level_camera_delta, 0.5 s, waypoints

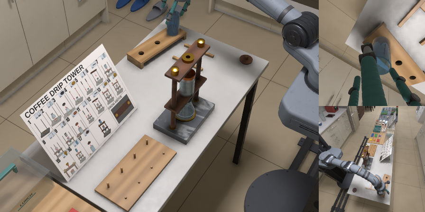R 52 1233 1654, -24 94 24, 65 34 -68, 88. Base. Camera 1369, 0 74 67, 100 0 0

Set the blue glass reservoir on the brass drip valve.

R497511503500500500500 B500500500
